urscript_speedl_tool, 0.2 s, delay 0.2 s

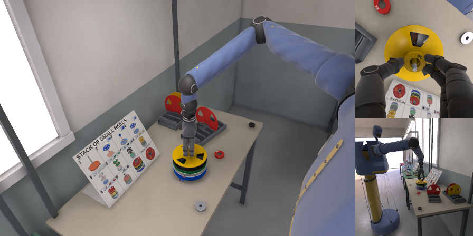R 23 885 969, -1 100 -2, -11 -2 -99, 46, tips 0 -34 176, 15 34 178, -15 35 178. Base. Camera 1040, -3 58 81, 100 4 0

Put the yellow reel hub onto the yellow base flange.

speedl(in_tool([0.000, 0.001, 0.033, 0.00, 0.00, 0.00]), a=5)
rq_move(204)
set_thumb([0.000, 0.041, -0.020])
set_index([0.000, -0.030, -0.014])
set_middle([0.000, -0.030, -0.010])
set_base([0.000, 0.000, 0.00])
